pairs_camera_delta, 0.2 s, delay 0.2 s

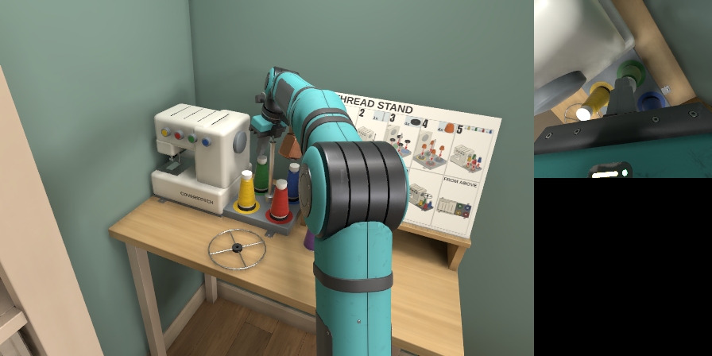R -20 -86 1042, -28 74 61, 72 -26 64, 0. Base. Camera 632, 4 -86 -51

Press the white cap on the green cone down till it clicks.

position x=-1 y=+19 z=+10 | base forward=+0 left=+0 turn_left=+0.0
